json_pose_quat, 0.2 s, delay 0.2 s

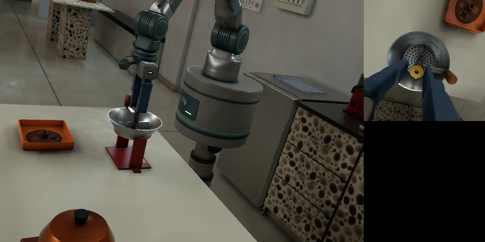R 527 248 181, 0 0 -100, -9 -100 0, 37. Camera 1035 1236 580, -54 -77 -35, -84 49 22
{"arm": {"position": [0.527, 0.248, 0.181], "rotation": [0.001, -0.999, 0.048, -0.001], "gripper": 0.037}}

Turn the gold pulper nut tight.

{"arm": {"position": [0.527, 0.249, 0.180], "gripper": 0.002}}
